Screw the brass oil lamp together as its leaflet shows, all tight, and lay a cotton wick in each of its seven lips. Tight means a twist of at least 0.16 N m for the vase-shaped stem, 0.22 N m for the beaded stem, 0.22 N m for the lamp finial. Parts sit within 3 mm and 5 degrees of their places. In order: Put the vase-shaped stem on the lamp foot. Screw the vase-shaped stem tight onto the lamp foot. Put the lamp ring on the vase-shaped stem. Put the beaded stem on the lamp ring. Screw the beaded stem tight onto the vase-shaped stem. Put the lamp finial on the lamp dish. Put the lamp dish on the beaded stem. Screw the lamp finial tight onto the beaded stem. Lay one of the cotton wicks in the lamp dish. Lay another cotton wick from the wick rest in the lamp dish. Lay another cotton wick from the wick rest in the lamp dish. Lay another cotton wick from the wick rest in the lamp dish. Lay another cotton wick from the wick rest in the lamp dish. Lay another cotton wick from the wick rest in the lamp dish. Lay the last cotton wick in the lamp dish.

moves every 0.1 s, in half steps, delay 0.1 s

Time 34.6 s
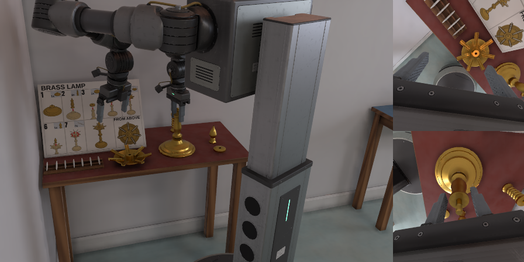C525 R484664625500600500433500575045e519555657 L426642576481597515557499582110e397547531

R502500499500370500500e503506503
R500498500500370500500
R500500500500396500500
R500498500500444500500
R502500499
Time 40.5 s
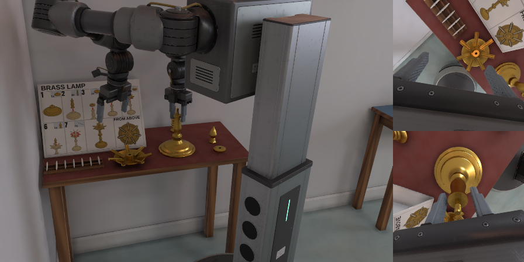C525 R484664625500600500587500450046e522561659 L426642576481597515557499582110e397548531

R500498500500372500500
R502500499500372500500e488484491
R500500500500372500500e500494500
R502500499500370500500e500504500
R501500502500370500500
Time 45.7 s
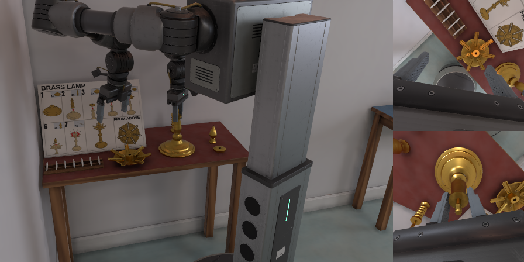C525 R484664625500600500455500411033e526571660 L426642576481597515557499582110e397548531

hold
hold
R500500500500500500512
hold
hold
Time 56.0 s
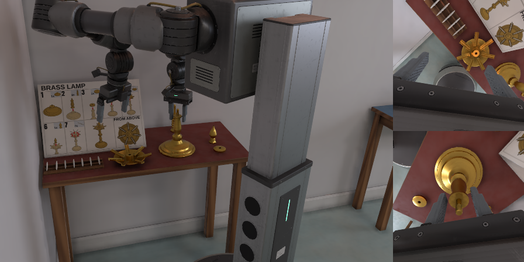C525 R484665625500600500405500532046e519556657 L426642576481597515557499582110e397548531

hold
R502500499500500500460
R502500499500500500460
R500500500500500500460
hold
R502500499500500500466
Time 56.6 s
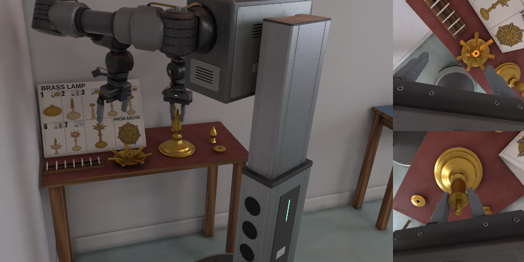C525 R484665625500600500405500532033e519556657 L426642576481597515557499582110e397548531

hold
R502500499500524500500
R502500499500568500500
R502500499500604500500
R502500499500620500500
R502500499500622500500
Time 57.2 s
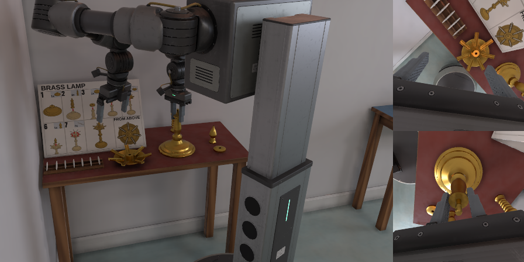C525 R484665625500600500439500579033e521560659 L426642576481597515557499582110e397548531

R502500499500622500500
R502500499501622502500
R502500499501620502500
R502500499501622502500
R501500497500622500500e511524502
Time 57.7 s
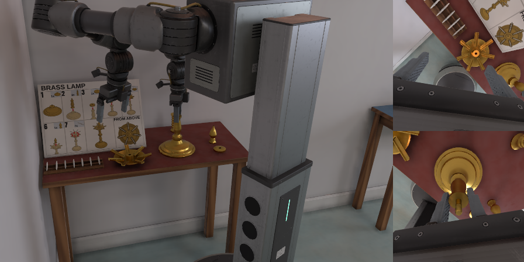C525 R484665625500600500537500593033e525568660 L426642576481597515557499582110e397548531

R501500497500622500500
R501500497498620501500e503504501
R501500497498622501500
R501500497500620500500e501496502
R501500497501622502500e500500500
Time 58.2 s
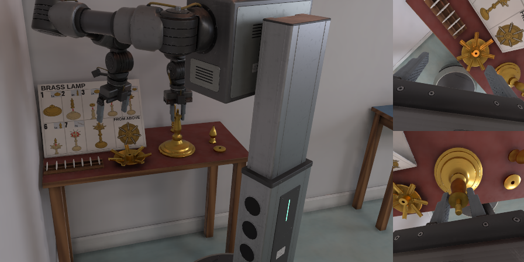C525 R484665625501600500597499526033e526570660 L426642576481597515557499582110e397548531

R501500497501622502500e500498500
R501500497501620502500e500500500
R501500497499620503500
R501500497499620503500e501498502
R499500498501620502500
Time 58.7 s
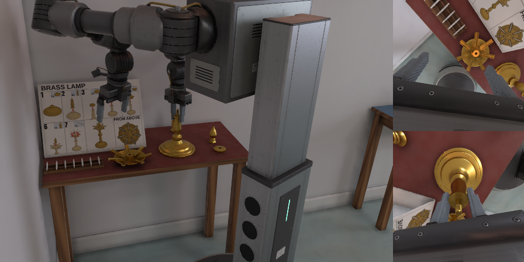C525 R484665625500600500572500430033e526571660 L426642576481597515557499582110e397548531

R499500498500614500500e495494498
R499500498500604500500e497496499
R501500497500588500500
R501500497498570501500
R501500497498552501500
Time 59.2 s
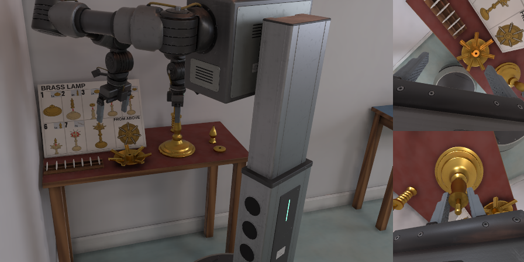C525 R484665625500600501490501401033e526571660 L426642576481597515557499582110e397548531

R501500497498538501500
R501500497500528500500
R501500497500522500500
R499500498500516500500
R499500498500510500500
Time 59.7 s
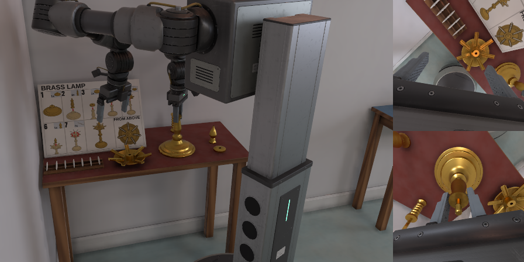C525 R484665625500600500467500406033e527573661 L426642576481597515557499582110e397548531

hold
R502500499500502500500
hold
hold
R501500497500500500513
hold
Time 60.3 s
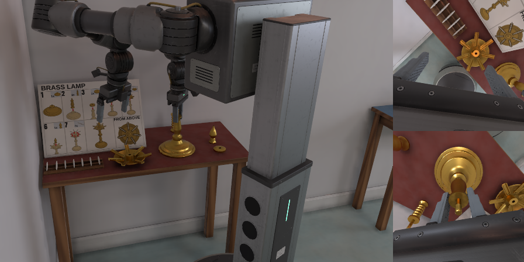C525 R484665625500600500465500406033e527573661 L426642576481597515557499582110e397548531

hold
hold
R499500503500476500500
R499500503500436500500e491480499
R500500500500400500500
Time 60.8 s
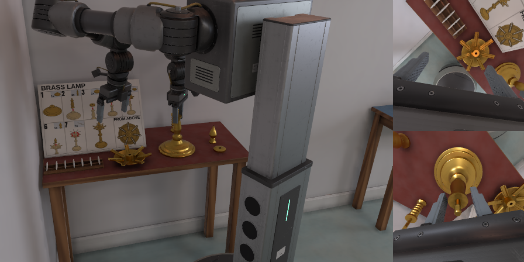C525 R484665625500600500475500403046e527573660 L426642576481597515557499582110e397548531

R499498498500388500500
R500498500500386500500
R501500502499386498500e486470497
R501500502500384500500
R500500500500384500500
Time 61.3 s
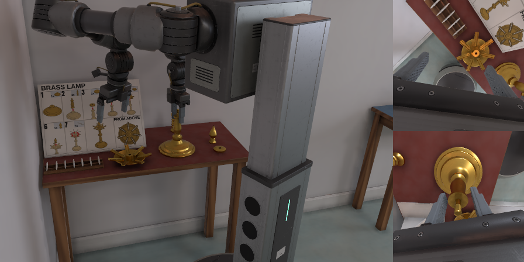C525 R484665625500600500564500423046e524567660 L426642576481597515557499582110e397548531

R499498498500410500500
R499500498500452500500
hold
hold
hold
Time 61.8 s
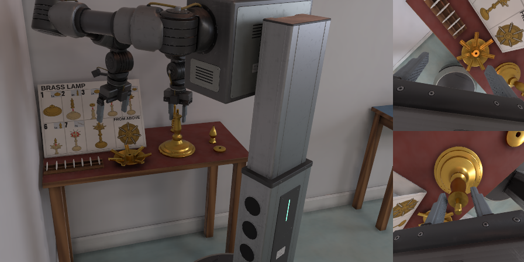C525 R484665625500600500594500465046e522563659 L426642576481597515557499582110e397548531

R502498499500500500460
R502498499500500500460
R500498500500500500460
R500500500500500500460
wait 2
R502500499500518500500
